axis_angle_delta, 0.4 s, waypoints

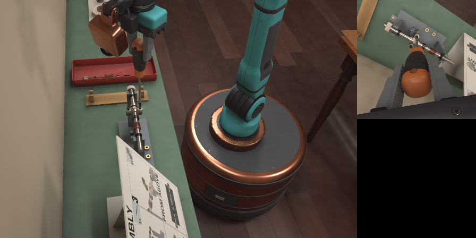R 598 215 1182, 0 0 -100, -55 83 0, 31. Camera 783 827 1684, -29 -59 -75, -93 36 8

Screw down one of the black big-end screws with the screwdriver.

position: 0.3 -0.2 0.0; rotation: 0.00 0.00 1.00 57.6; gripper: 0.0
